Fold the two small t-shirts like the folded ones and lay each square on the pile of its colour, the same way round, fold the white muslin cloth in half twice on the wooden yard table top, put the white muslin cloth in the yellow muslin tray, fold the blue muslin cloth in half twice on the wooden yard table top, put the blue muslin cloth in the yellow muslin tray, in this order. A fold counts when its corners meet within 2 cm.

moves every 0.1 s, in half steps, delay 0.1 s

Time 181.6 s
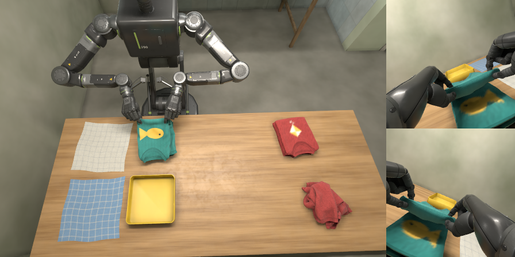C565 R434737375536577447502443418000t516538623i516557624m506545562r490543556l478542551e337711427 L466737376467577446497557582000t514463623i516443625m506455563r490457556l478458551e560710431

R500520516496500500500 L500520516
R500522516 L500520516496500500500
R500522516498500500500 L500522514
R500520514498500500500 L500520514498500500500
R499518512496500500500 L499520512498500500500
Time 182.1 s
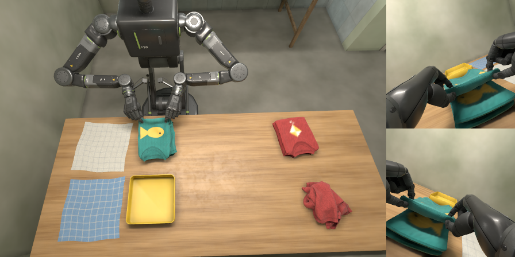C565 R434743379536576445502441419000t516538623i516557624m506545562r490543556l478542551e337715429 L466743379467576443498559581000t514463623i516443625m506455563r490457556l478458551e560715434

R499520512 L499520512498500500500
R499520512498498498500 L499520512498500500500e498508504
R499520512498498498500 L499520512496500498500
R499520510498500500500 L499520510
R499518510498500500500 L499518510
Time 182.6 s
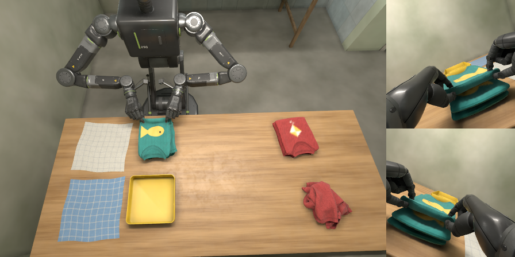C565 R434748382536574444503439421000t516537623i516557624m506545562r490543556l478542551e337719432 L466748382468574441498561579000t514463623i516443625m506455563r490457556l478458551e560718436

R501510506e502502500 L501510506
hold
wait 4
L500498500
hold
hold
